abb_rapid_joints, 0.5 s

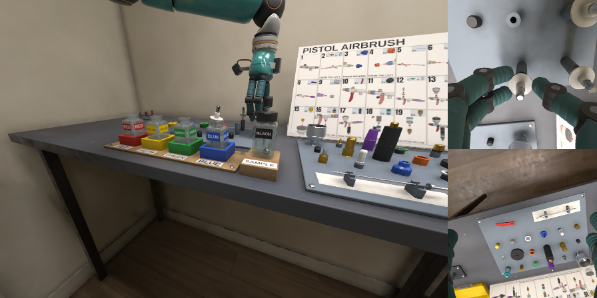R joints 147 71 -74 120 129 -98 -5, 352 -119 260, 0 0 -100, 0 100 0, 126, tips 0 -75 146, 12 74 147, -12 74 147. L joints 122 66 -88 90 -77 84 51, 570 209 68, -1 0 -100, 100 4 -1, 18, tips 0 18 146, 12 -17 147, -12 -18 147. Torso joints 360. Base. Head 34 20. Camera 169 53 122, 77 53 -35, 56 -83 0
T_ROB_R: MoveAbsJ [146.9,70.6,-74.1,119.9,128.8,-97.8,-4.6], vmax, fine, tool0;
T_ROB_R: g_MoveTo 126.1;
T_ROB_R: Set_thumb [0.0,-74.9,145.6];
T_ROB_R: Set_index [11.5,73.6,146.7];
T_ROB_R: Set_middle [-11.5,73.6,146.7];
T_ROB_L: MoveAbsJ [121.8,66.5,-88.3,89.7,-76.9,83.8,50.9], vmax, fine, tool0;
T_ROB_L: g_MoveTo 18.4;
T_ROB_L: Set_thumb [0.0,18.2,146.0];
T_ROB_L: Set_index [11.5,-16.9,146.6];
T_ROB_L: Set_middle [-11.5,-17.7,146.5];
Set_torso [359.9];
Set_base [0.0,0.0,0.0];
Set_head [34.3,20.2];

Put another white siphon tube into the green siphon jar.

T_ROB_R: MoveAbsJ [147.1,70.6,-74.0,119.9,129.0,-97.9,-4.4], vmax, fine, tool0;
T_ROB_L: MoveAbsJ [127.8,70.1,-88.0,92.2,-73.0,88.7,51.2], vmax, fine, tool0;
T_ROB_L: g_MoveTo 14.2;
T_ROB_L: Set_thumb [0.0,15.1,145.0];
T_ROB_L: Set_index [11.5,-16.1,145.9];
T_ROB_L: Set_middle [-11.5,-17.0,145.8];
Set_base [-0.2,-0.1,0.0];
